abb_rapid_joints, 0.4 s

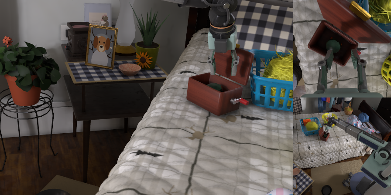R joints 5 82 158 158 14 -67 -68, 879 -15 811, 28 21 -94, 84 -52 14, 47. Torso joints 646. Base. Camera 337 -1024 1208, 27 87 -41, 96 -27 8
MoveAbsJ [4.6,81.7,157.8,157.8,14.4,-66.7,-67.9], vmax, fine, tool0;
g_MoveTo 46.6;
Set_torso [645.5];
Set_base [0.0,0.0,0.0];

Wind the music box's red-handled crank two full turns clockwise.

MoveAbsJ [7.9,81.9,167.8,167.8,18.8,-68.7,-92.8], vmax, fine, tool0;
g_MoveTo 38.2;
Set_base [-0.1,0.0,0.0];
